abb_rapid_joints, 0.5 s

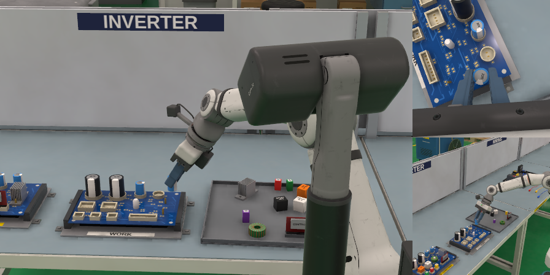R joints -26 29 83 28 48 -56, 629 360 887, 20 48 -86, 92 -39 -1, 20. Torso joints 277. Camera -789 309 1578, 92 -2 -38, -2 -100 0
MoveAbsJ [-25.8,28.7,82.9,27.7,47.7,-56.2], vmax, fine, tool0;
g_MoveTo 20.3;
Set_torso [277.0];

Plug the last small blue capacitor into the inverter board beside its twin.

MoveAbsJ [-24.2,37.3,68.5,31.5,63.6,-76.0], vmax, fine, tool0;
g_MoveTo 0.3;
